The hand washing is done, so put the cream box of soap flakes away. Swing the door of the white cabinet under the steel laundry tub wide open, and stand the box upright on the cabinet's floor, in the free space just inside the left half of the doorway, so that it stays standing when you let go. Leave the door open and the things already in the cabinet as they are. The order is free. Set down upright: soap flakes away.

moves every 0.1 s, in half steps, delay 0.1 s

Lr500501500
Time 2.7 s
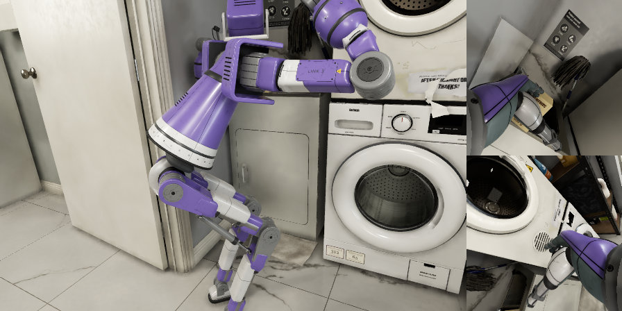C520 R579493537493521597592540498096t515488623i521606624m504606625r487607622e581526443 L514514658595530497496503400096t515512623i521394624m504394625r487393622e465576632

R501500498 L500522503496498502500t500494501i500506501m500506500r500506500e489514479
R504498495500498500500 L501554508494498505500t500489501i500511501m500512500r500512500e476536449
R504498491502496501500 L502584511490496507500t500489501i500512501m500512500r500512500e485554428
R506498489 L502600514488494509500t500488500i500512500m500512500r500512500
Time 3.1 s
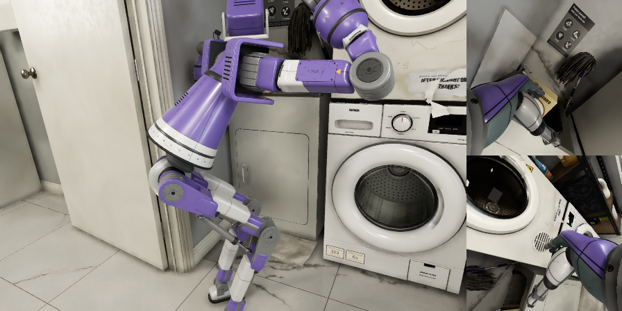C520 R579493537492521597592540499096t515488623i521606624m504606625r487607622e581526443 L514521659595532497497500400086t515504624i521403626m504402625r488402622e463579627

R508498489499496502500 L502604514488494509500t500488500i500511500m500512500r500512500
R508498489499496502500 L501604516487494510500t500488500i500511500m500512500r500512500
R507500488502496501500 L499604514487492510500t500487500i500511500m500512500r500512500
R507498488502496501500 L499604514489490512500t500489500i500512500m500512500r500512500
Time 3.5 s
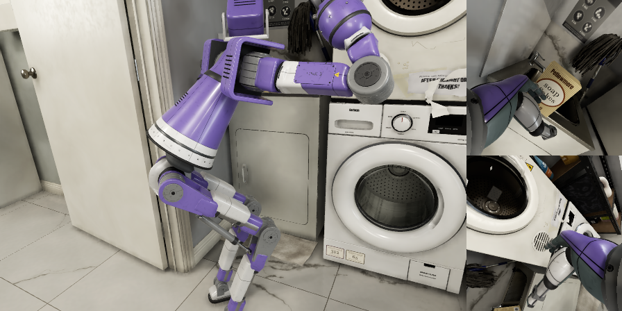C520 R581492534489521597591541502096t515488623i521606624m504606625r487607622e579528441 L514544662592538498502490401058t515490624i521417626m504417625r488417622e464591609

R507498488502494501500 L497602513490490513500t500490500i500510500m500510500r500506500e516526429
R507498488 L496602515489490514500t500498500i500506500m500505500r500505500e518522433
R507500488499496502500 L493604515489488514500t500498500i500503500m500503500r500503500e517516435
R505500486500496503500 L491602516490486513500t500501500m500501500r500503500e516514439
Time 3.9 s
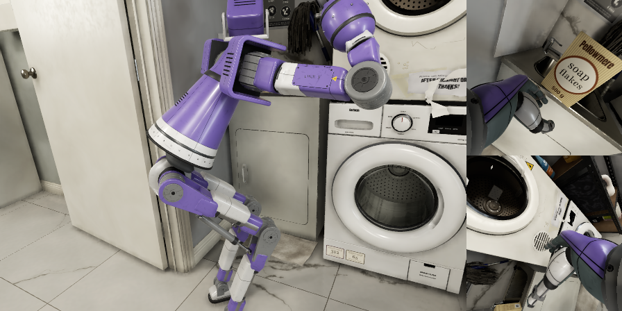C520 R582492531485520597591542505096t515488623i521606624m504606625r487607622e577531438 L514567666589546501510483402038t515481624i521428626m504427625r488426622e467597593

R506500489500496503500 L492588514493486512500t500495499i500504499m500502499
R503500492 L493568510494488511500t500498500i500500499m500501500
R502500494500498500500 L494554508496490509500t500496500i500502500m500501500
R502500494500498500500 L494552508496490509500t500493499i500503500m500502500
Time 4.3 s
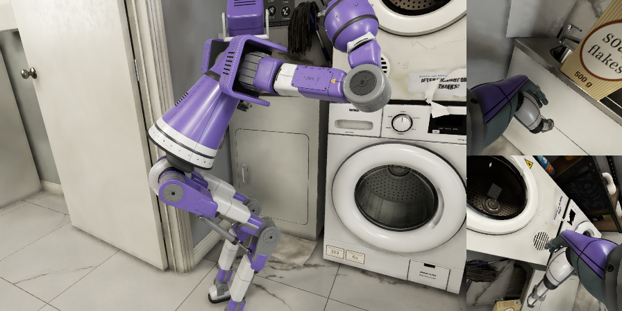C520 R583492529482520596590543508096t515488623i521606624m504606625r487607622e576532437 L512584668584554506521479404033t515478624i521430625m504429625r488428622e470599582

R502500494500498500500 L494550508496490509500t500499500i500499500m500499500
R502500494500498500500 L491550508497490510500t500502500i500498500m500499500e487496477
R502500494502498501500 L491552508497490510500e471492478
R502500494502498501500 L492552507497490508500e469490481
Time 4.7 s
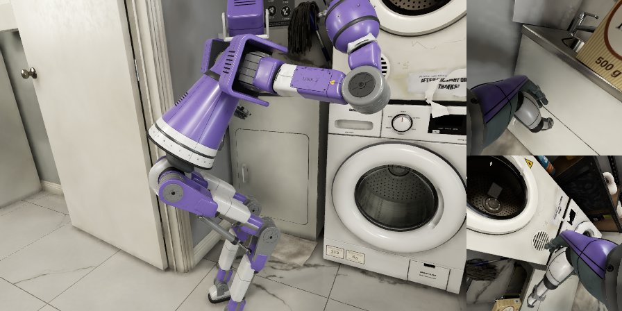C520 R583492528481520596590543509096t515488623i521606624m504606625r487607622e575533436 L510596670579560511529478407032t515477624i521430625m504429625r488428622e470599577

R502500494500498500500 L492550507497490508500e474492485
R502500494500498500500 L491550508497490510500e477492487
R501500496 L488550509497488510500e479492491
R501502496499498502500 L490548507497488510500e482494494
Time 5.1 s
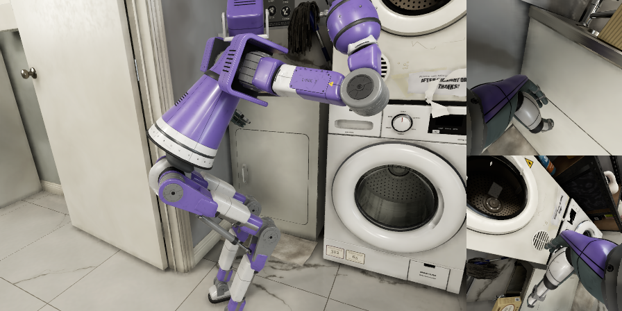C520 R584492527479519596589543511096t515488623i521606624m504606625r487607622e574534435 L508607672574565515537478410034t515478624i521429625m504429625r488428622e464597574

R501502496 L491550508497488510500e484494495
R502500494500498500500 L491550508499488512500e487494497
R501500496 L488550509499488512500e488496499
R501500496502498501500 L488548509499488512500e492498501
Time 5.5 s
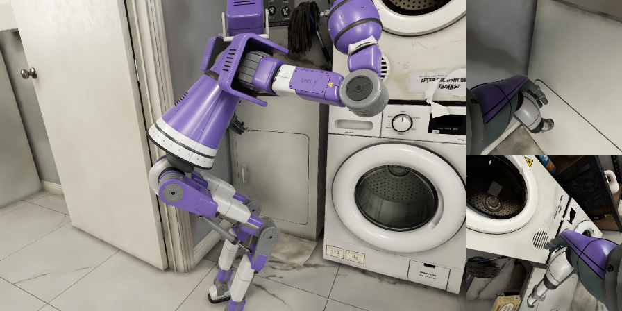C520 R584492526478519596589544512096t515488623i521606624m504606625r487607622e573534435 L506618674567571520547480414034t515478624i521429625m504429625r488428622e460596573

R501500496 L488548509499488512500e495498504
R502502494500498500500 L490548507499486512500e496500505
L488550506499486512500e498500506
R502500497500498500500 L487550507499486512500e501500508
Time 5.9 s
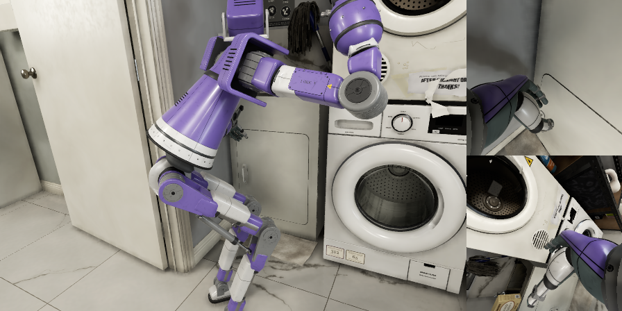C520 R584492525477519595589544513096t515488623i521606624m504606625r487607622e573536434 L503629676559577525556484419034t515478624i521429625m504429625r488428622e459596574

R502500494 L483562512499484514500e505502514
R502502491500498503500 L479582517498478519500e509504524
R500502493500496503500 L478588516499476522500e513506533
R502500494 L479584514499476522500e515506537
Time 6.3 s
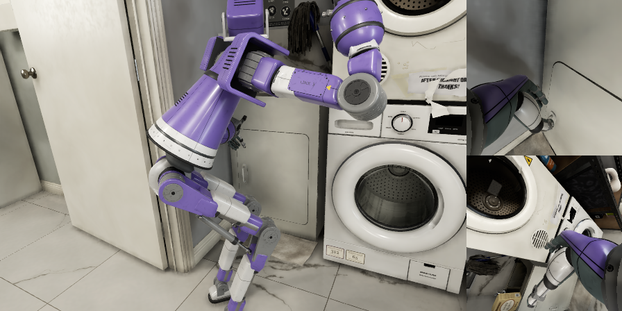C520 R584493523475518595588545514096t515488623i521606624m504606625r487607622e572536434 L498644679545583532568490428034t515478624i521429625m504429625r488428622e460596577

R502500494500498500500 L482570511498480519500e515504537
R500502493500498500500 L486556509499482514500e515502534
R501502496 L490538507500488510500e512502524
R501500498 Le506502512
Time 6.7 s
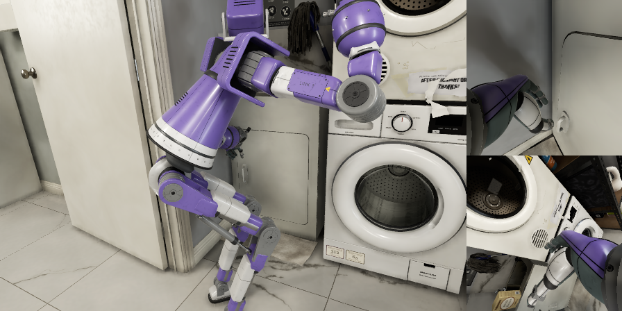C520 R585493522473518595588545516096t515488623i521606624m504606625r487607622e571537433 L494659682530588536579499438034t515478624i521429625m504429625r488428622e463597585

hold
L498500499
hold
R500506500 L498506499499500502500e521512486
R503522500e491512486 L498520499e553536467
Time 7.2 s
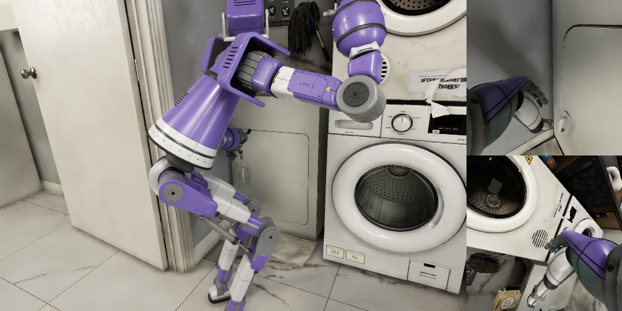C520 R585493522473518595588545516096t515488623i521606624m504606625r487607622e572537433 L494660682529589537579500439034t515478624i521429625m504429625r488428622e463597586

R503536500499500502500e487522480 L500534500e572554462
R503542500e492528484 L500542500e574556466
R500534500e494526488 L500534500e571546473
R496518499501500498500e493514490 L503520500e564530479
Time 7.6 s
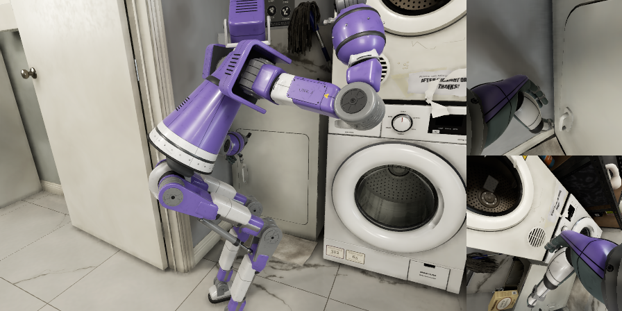C520 R585500522473518595587546516096t515488623i521606624m504606625r487607622e570542430 L493666682528589536579500439034t515478624i521429625m504429625r488428622e476606579

Re493502492 Le545512487
hold
hold
hold
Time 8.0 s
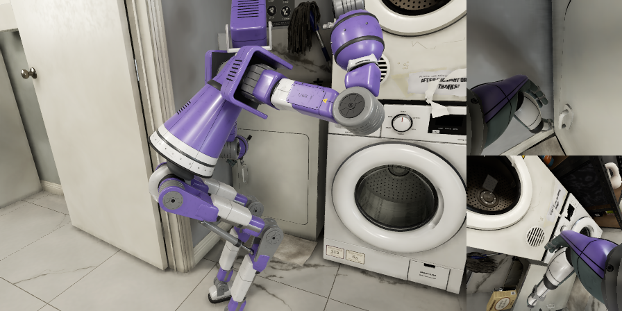C520 R585502522473518595588545516096t515488623i521606624m504606625r487607622e569543429 L494669682528589536579500439034t515478624i521429625m504429625r488428622e486610577

L502504501r500501500
R500500500 L507524510t500496500i500504500m500505500r500505500e491500518
L513546520e482498539
L513560525t500496500i500504500m500505500r500505500e490496553
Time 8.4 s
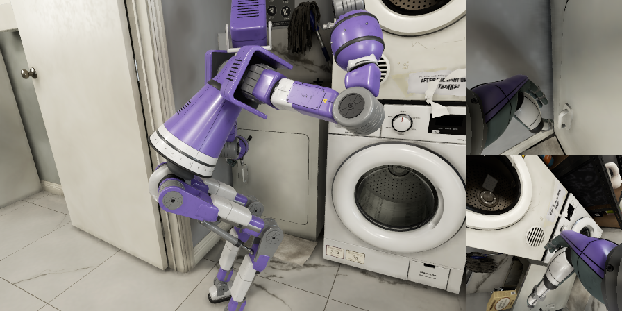C520 R585502522473518595588545516096t515488623i521606624m504606625r487607622e569543429 L494671683528589536579500439033t515477624i521430625m504429625r488429622e485610578

L515566529501500498500t500496500i500504500m500505500r500505500e512496557
L518562529i500504500m500505500r500505500
L517554523t500497500i500504500m500505500r500505500
L514546518t500496500i500504500m500505500r500505500
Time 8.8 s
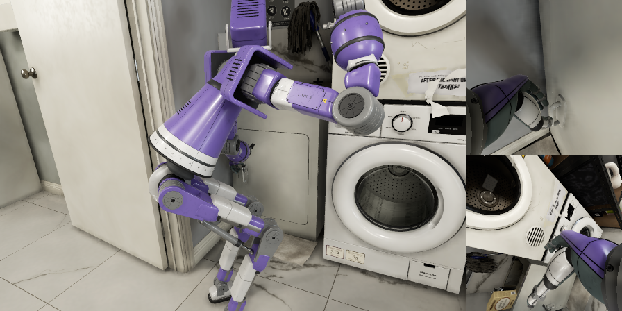C520 R585502522473518595588545516096t515488623i521606624m504606625r487607622e569543429 L498684689528589537579500439021t515472624i521435625m504436625r488436622e487609590

L512536514i500504500m500505500r500505500
L507520508t500496500i500505500m500505500r500505500
L503508502t500496500i500505500m500502500r500505500
Lt499496500i500505500m500500499r500505500
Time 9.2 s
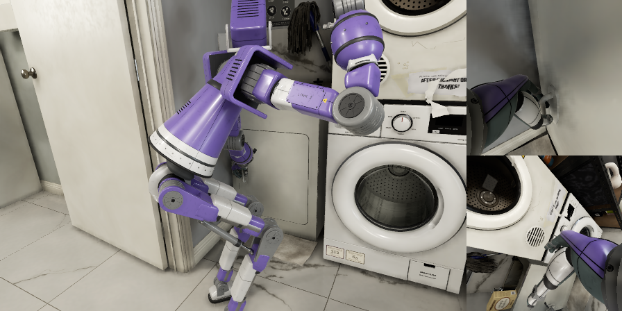C520 R585502522473518595588545516096t515488623i521606624m504606625r487607622e569543429 L500692692528588537579500439013t516468624i521440625m504441626r488442622e492608598

Lt499496500i500505500m500499499r500505500
Lt500496500i500505500r500504500
L500500500t500496500i500505500
Lt500496500
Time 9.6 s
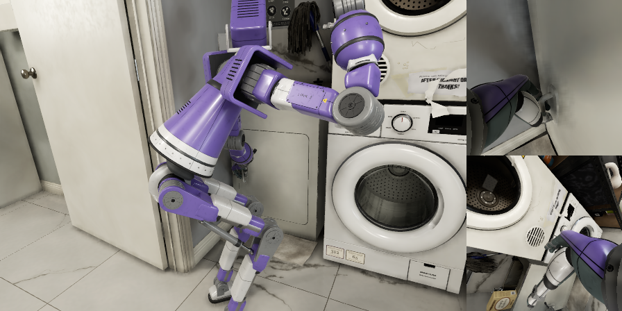C520 R585502522473518595588545516096t515488623i521606624m504606625r487607622e569543429 L500692692528588537579500439006t515464624i521446626m504440625r488448622e492608599

Lt500496500i500501499
Lt501488496i499509497m500503499
Lt503476489i498516493m500507497
Lt505466481i498522489m501511495
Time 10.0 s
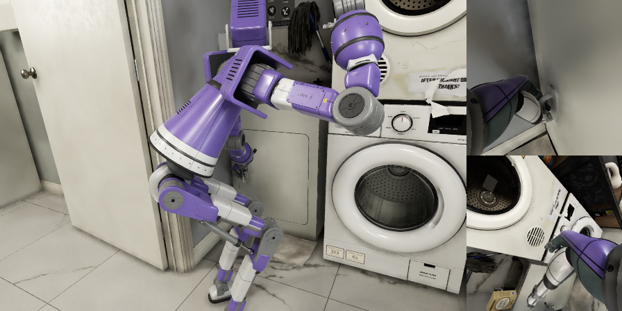C520 R585502522473518595588545516096t515488623i521606624m504606625r487607622e569543429 L500692692529588537579500439002t515461625i521448626m504440625r488449622e492608599

Lt504468482
L496500495t503469483i501522489m501511495r500502500
L493500490499498502500
L487500480499496502500i498521490
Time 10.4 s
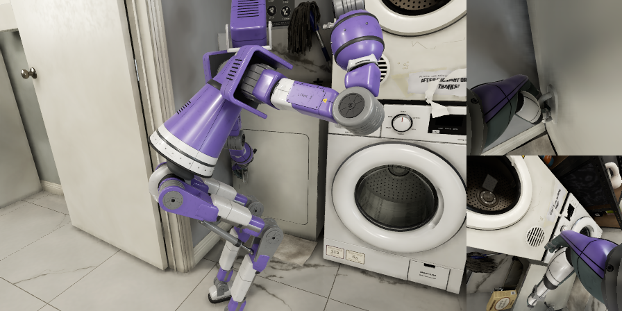C520 R585502522473518595588545516096t515488623i521606624m504606625r487607622e569543429 L500692692529588537579500439000t517458623i521449625m505441625r488449622e492608599

L483500467499496502500
L481500463500494500500
L484500468500494500500
L488500473500494500500
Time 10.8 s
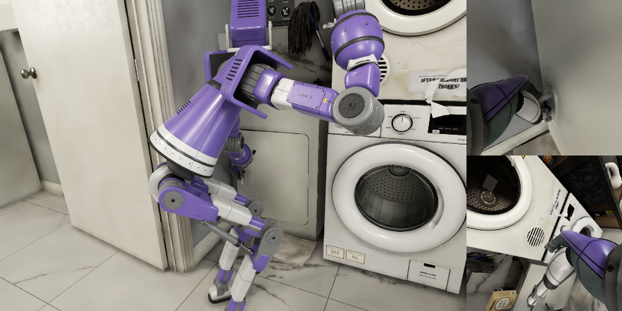C520 R585502522473518595588545516096t515488623i521606624m504606625r487607622e569543429 L498692686527589537581500441000t517458623i521450625m504442624r488451622e490609593

L488500473
L489500472500496500500
L489500469500494500500t502469483
L487500467502494501500e486502469
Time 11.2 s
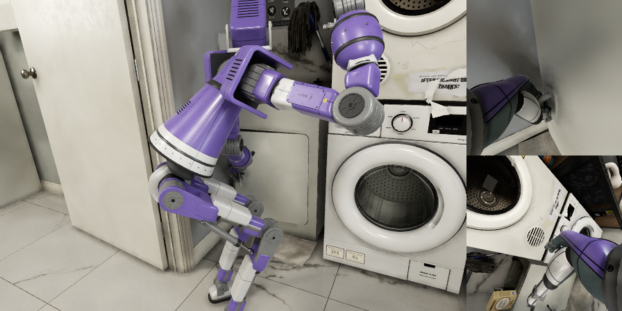C520 R585502522473518595588545516096t515488623i521606624m504606625r487607622e569543429 L496692680526589538583500444000t517458623i521450625m504442624r488451622e490610586

L488500466502494501500t501469483e475500473
L488500466500494500500m500510496e471500475
L489500469500494500500e471498478
L490500470500496500500e472498481
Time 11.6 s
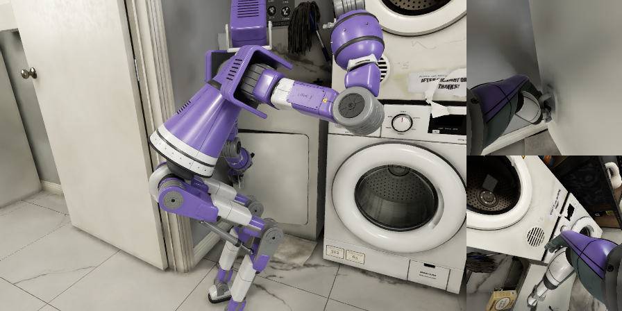C520 R585502522473518595588545516096t515488623i521606624m504606625r487607622e569543429 L494692673523589539585500448000t516458623i521450625m504442624r488451622e486610580

L490500470500496500500e472496481
L491500468500494500500e473496482
L492500471500494500500e478496483
L491500473500496500500e481496483
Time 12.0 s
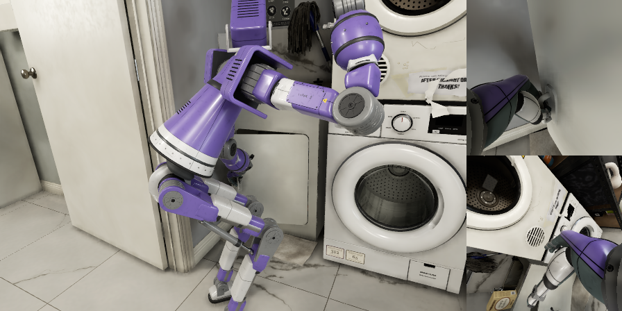C520 R585502522473518595588545516096t515488623i521606624m504606625r487607622e569543429 L492692666522589540587500451000t516458623i521451625m503443624r488451622e481610576

L492500474500496500500e482496484
L492500474500496500500e484496485
L493500477500496500500e485496486
L494500478500496500500t501468483e487496487
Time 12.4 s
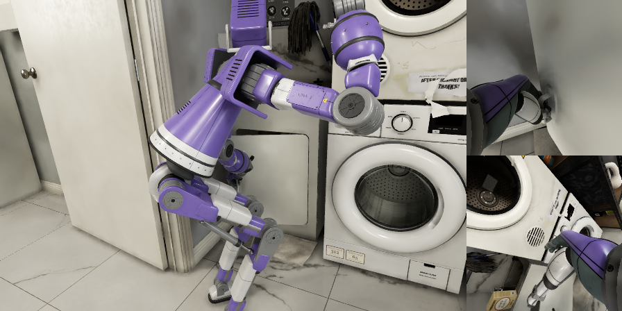C520 R585502522473518595588545516096t515488623i521606624m504606625r487607622e569543429 L492692661521589541589500454000t516458623i521451625m503443624r488451622e477609573

L494500478e486496489
L493500480500498500500e484496491
L495500481500496500500t500468483e485496493
L495500484e486498495
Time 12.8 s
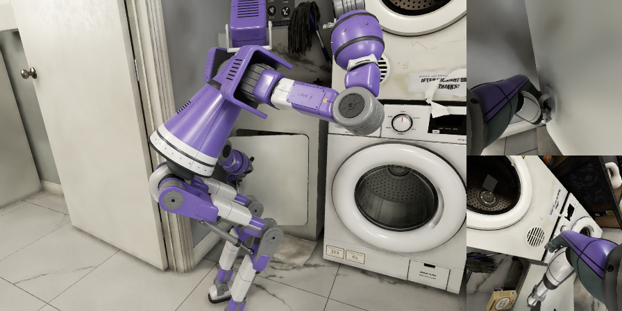C520 R585502522473518595588545516096t515488623i521606624m504606625r487607622e569543429 L491692656520589541590500456000t516459624i521451625m503443624r488451622e475608570

L495500484500498500500e486496495
L495500484500498500500e488496496
L494500491500498500500m502510496e491498498
hold
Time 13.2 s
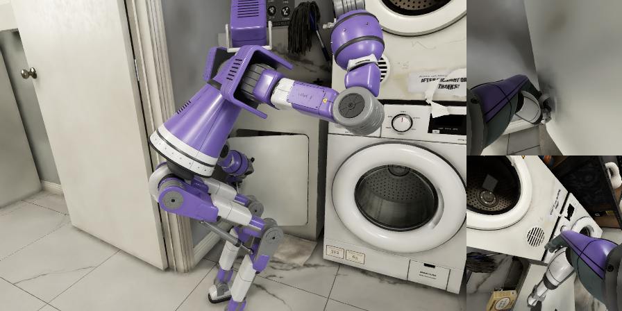C520 R585502522473518595588545516096t515488623i521606624m504606625r487607622e569543429 L491692652519589542591500458000t515459624i521451625m503443624r488451622e473608569

hold
Lr500501500
hold
Le478496516
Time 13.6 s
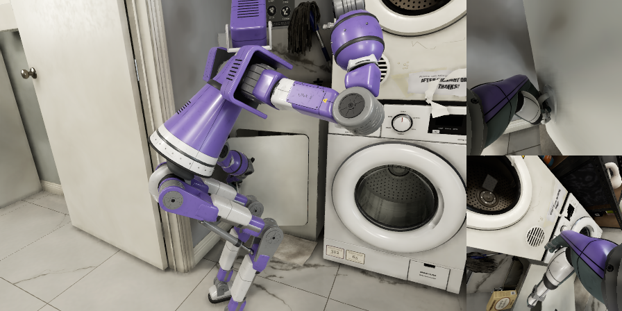C520 R585502522473518595588545516096t515488623i521606624m504606625r487607622e569543429 L491692652519589542591500458000t514458623i521452625m505443625r488451622e472608569

Le460494532
Lt503468483e456490542
Le459490544
Le462488546
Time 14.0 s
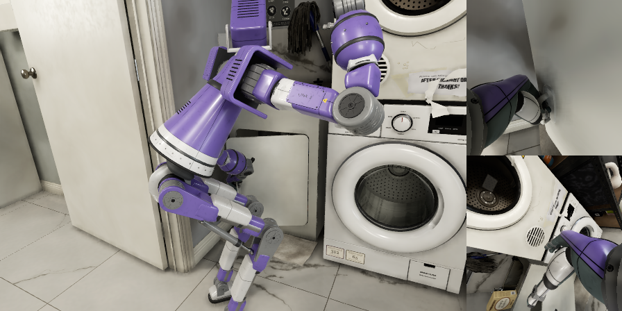C520 R585502522473518595588545516096t515488623i521606624m504606625r487607622e569543429 L491692652519589542591500458000t514458623i521452625m505443625r488452622e467607574

Li497519490e471490538
hold
hold
Lt504470484m500508496
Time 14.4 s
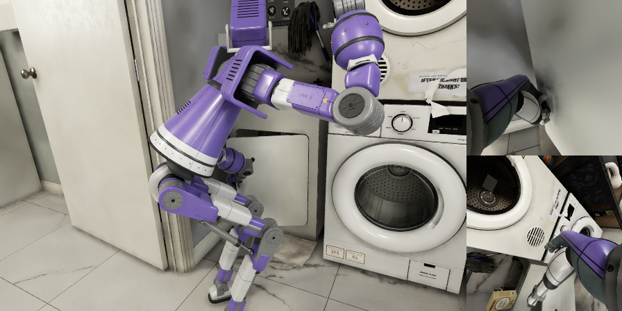C520 R585502522473518595588545516096t515488623i521606624m504606625r487607622e569543429 L491692652519589542591500458000t514458623i522452625m505445624r487452622e462605581

L493500500t501485494i498509496m500504498
Lt500501500i500499500m499500500
L493498500i500499500m500499500r500499500
L494498498t500501500i500498500m500498500r500498500
L496498499t500500499i500498500m501497500r500497500
L496498499t500501499i500496500m500496500r500496500
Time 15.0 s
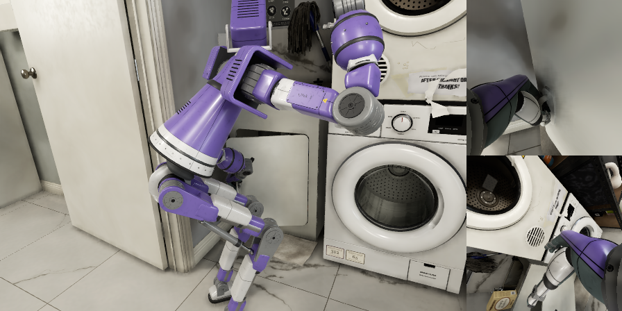C520 R585502522473518595588545516096t515488623i521606624m504606625r487607622e569543429 L491692652519589542591500459000t514462624i522450625m505443624r488451622e461605581

L498496499t500508500i501485501m500490501r500490500
L498492496t500516500i501477500m499485501r500480500
L497478490t500523499i501470499m499482501r500476500
L500460480500504500500t501522500i499476499m499481500r500477500
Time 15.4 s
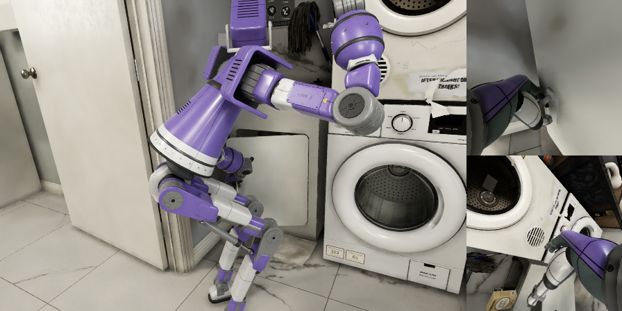C520 R585502522473518595588545516096t515488623i521606624m504606625r487607622e569543429 L490690651519589542591500459026t514473624i522434625m505431625r487436622e460604580

L519444475501510506500t500518500i499483500m500482500r500485500
L542434472501518508500t500516501i499487501m500482500r500482500e476488489
L559432472500524510500t500513501i499489501m500484500r500484500e473486519
L566432473502526511500m500491500e474484551
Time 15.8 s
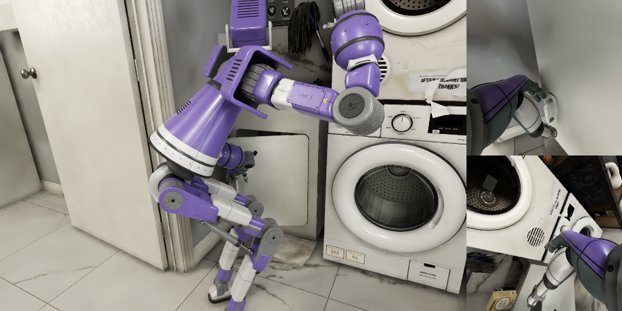C520 R585502522473518595588545516096t515488623i521606624m504606625r487607622e569543429 L496678645519590540587504450072t515496624i521410625m504408626r487412622e454602576

L569434472502526511500i500496500m500498500e485490556
L565438471500526510500e498498536
L562442474500526510500e507502518
L554448478500522510500e512504511
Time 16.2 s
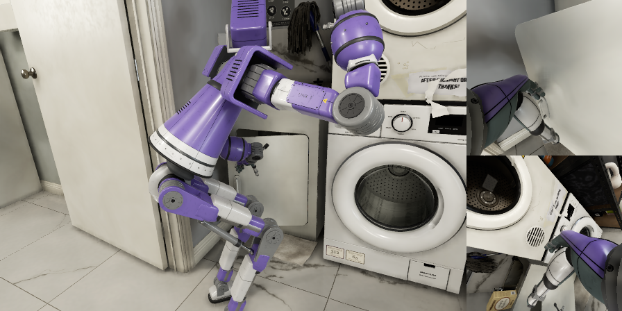C520 R585502522473518595588545516096t515488623i521606624m504606625r487607622e569543429 L510663639519591537575511435084t515503625i521404625m504403626r487404622e451600585

L546458482500518507500e513506510
L535468487501514506500e511506508
L519482492e505502506
L507492498e502500504
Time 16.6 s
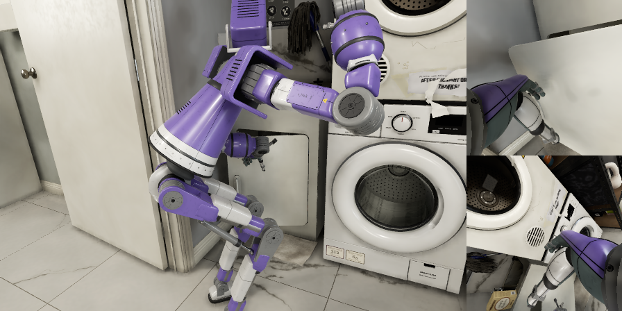C520 R585502522473518595588545516096t515488623i521606624m504606625r487607622e569543429 L518655635518592535566515426084t515503625i521404625m504403626r487404622e454601587

hold
hold
hold
R500492500 L500494500
R498480499e497480500 L502482501e498484499
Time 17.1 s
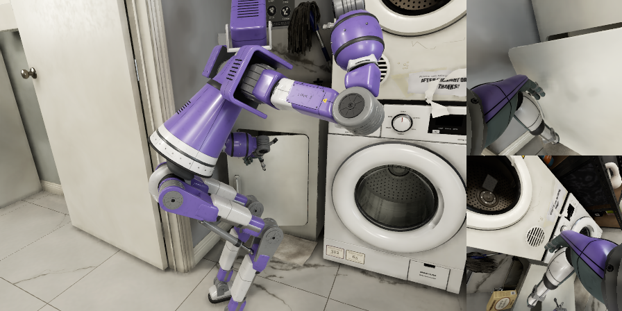C520 R585502522473518595588545516096t515488623i521606624m504606625r487607622e569543429 L519655635518592535566515426084t515502625i521404625m504403626r487404622e454601588

R497468500e492468497 L502470501e500470500
R498460499e491458498 L500460500e498462499
R500452500500500500500e497454500 L500452500500500500500e497462498
R500446500e502450504 L503446500e496462499
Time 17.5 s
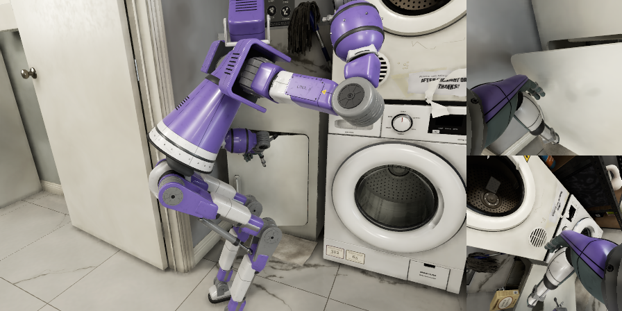C520 R584495522473518595588545516096t515488623i521606624m504606625r487607622e568537428 L519648635518592535566515426084t515502625i521404625m504403626r487404622e454596588

R500452500e500454503 L501452498e497462500
R500456500e497458500 L500458500e497462500
R500460500e497462500 L500462500500500500500e497464500
R500458500e499460502 L502458501e497464500
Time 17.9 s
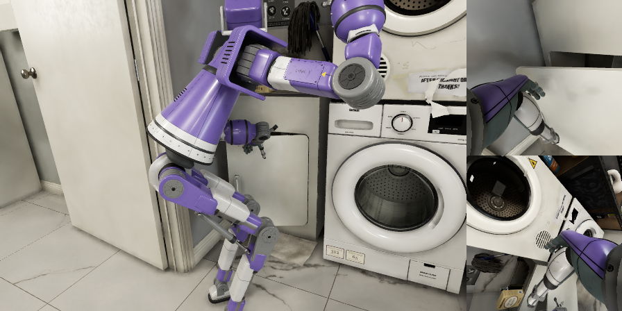C520 R584484522473518595588545516096t515488623i521606624m504606625r487607622e568527429 L519638635519592535566515426084t515502625i521404625m504403626r487404622e454588588

R500462500e497462500 L500460500e498464499
R500460500e497462500 L500460500e498462499
R500456500e499458502 L500458500e498462499
R500458500e497458500 L500458500e499462502
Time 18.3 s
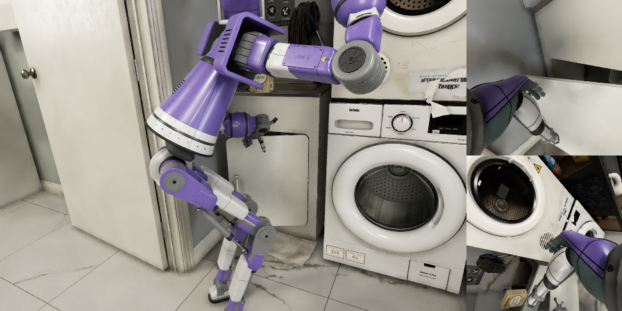C520 R584476521473518595588545516096t515488623i521606624m504606625r487607622e567518430 L519629635519592535566515426084t515502625i521404625m504403626r487404622e454580588

R500458500e497460500 L500458500e499462502
R502458501e497460500 L500458500e498460499
R502458501e494458501 L500460500e498460499
R500460500e493460500 L500460500e498460499
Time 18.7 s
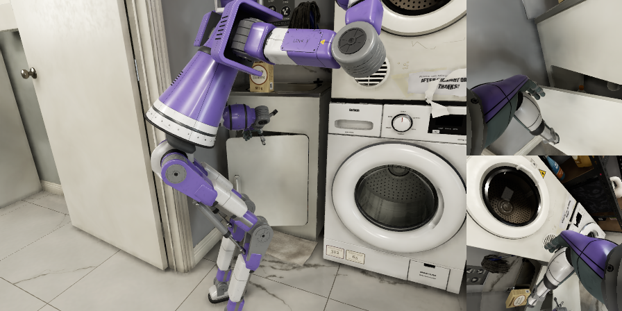C520 R584466522473518595588545516096t515488623i521606624m504606625r487607622e567509430 L520619635519592535566515426084t515502625i521404625m504403626r487404622e454571588

R500468500e490464497 L497466500e498460499
R503480500e489474494 L497478500e498466499
Re492488497 L498492499
R502500501
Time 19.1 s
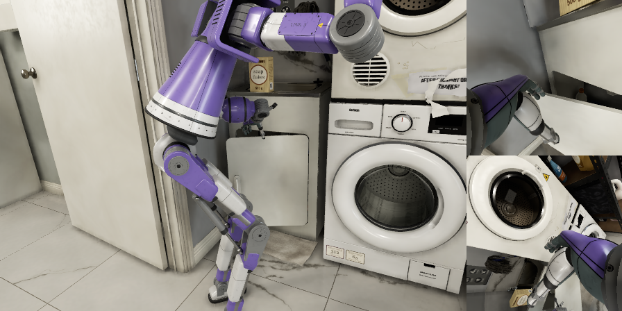C520 R584459522473518595588545516096t515488623i521606624m504606625r487607622e565501429 L519612635519592535566515426084t515502625i521404625m504403626r487404622e453563588

hold
R500496500500500500500
L500498500
L500498503
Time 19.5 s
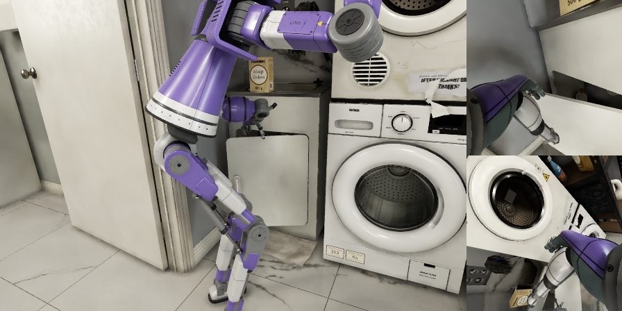C520 R585459522473518595588545516096t515488623i521606624m504606625r487607622e565501429 L519612635519592535566515426084t515502625i521404625m504403626r487404622e453563587

L513502523500508503500
L529506547500516507500
L541510569500522507500
L547512581500526507500
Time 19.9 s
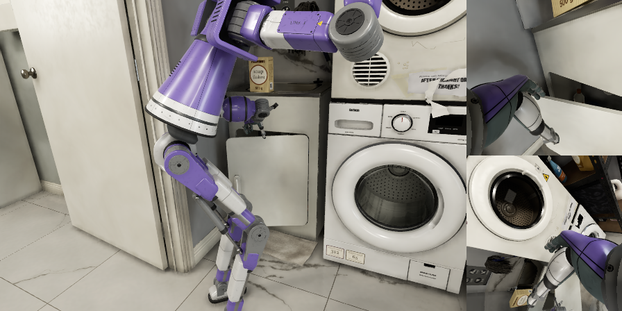C520 R585459522473518595588545516096t515488623i521606624m504606625r487607622e565501430 L522613640518592534561516422084t515502625i521404625m504403626r487404622e455563591

L543524573500524507500e531494559
L537538561500520507500
L525552537499512504500
L510560513
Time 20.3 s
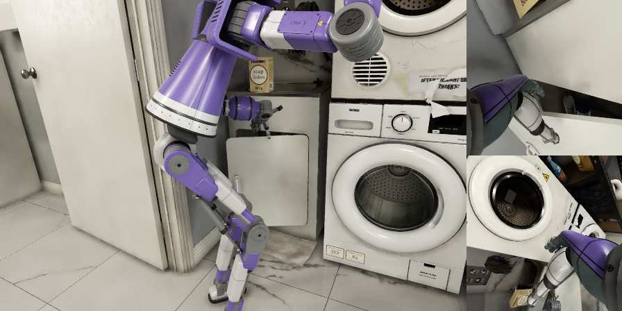C520 R585459522473518595588545516096t515488623i521606624m504606625r487607622e565501430 L531619655518593530546519413084t515502625i521404625m504403626r487404622e462562603

L500550487
L498534473
L496516459
L493506447500500497500e484502478
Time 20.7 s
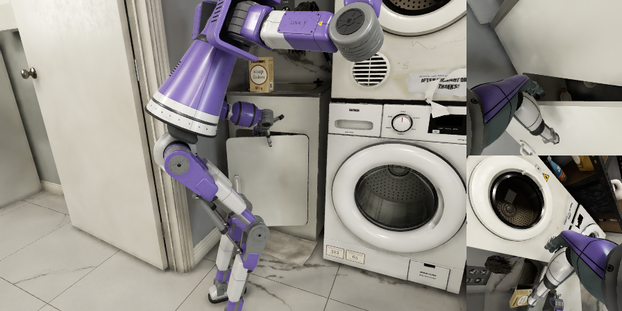C520 R585459522473518595588545516096t515488623i521606624m504606625r487607622e565501430 L532629655518594530544519412084t515502625i521404625m504403626r487404622e466564601

L494500432498498496500
L496498419496496495500
L502496411496496495500
L508496403496498492500e494508452
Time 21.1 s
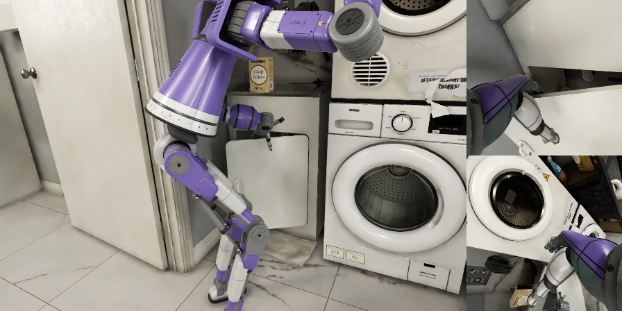C520 R585459522473518595588545516096t515488623i521606624m504606625r487607622e565501430 L531630641520594529545517413084t515502625i521404625m504403626r488403622e463565594

L521494400494498491500e501506463
L528494401493498490500e510506477
R500500500 L539498406491498488500e522506494
L542502412487500487500e526508489
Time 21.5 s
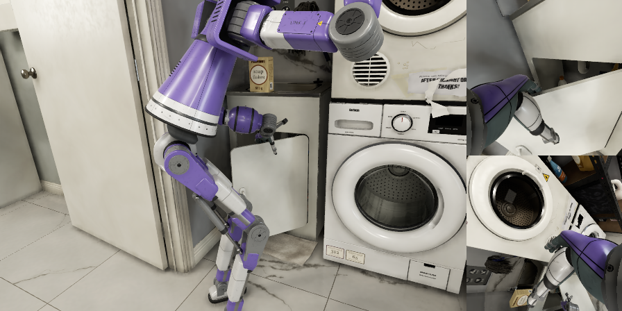C520 R585459522473518595588545516096t515488623i521606624m504606625r487607622e565501430 L535629619526593526548511413084t515502625i521403625m504403626r487403622e463566586

L549498419486502489500e529508475
L553494424486502489500e531508466
L557494435486502489500e535508467
L556494442486502489500e537506471
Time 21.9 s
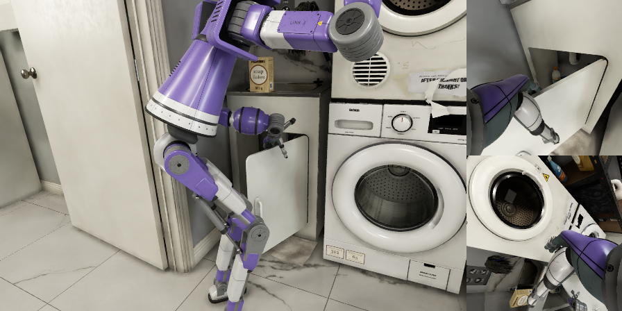C520 R585459522473518595588545516096t515488623i521606624m504606625r487607622e565501430 L546628601534592517548498412084t515502625i521403625m504403626r487403622e469568581

L554494453489502492500e538504476
L549494459490502493500e537504481
L543496467491500496500
L539496475492500497500
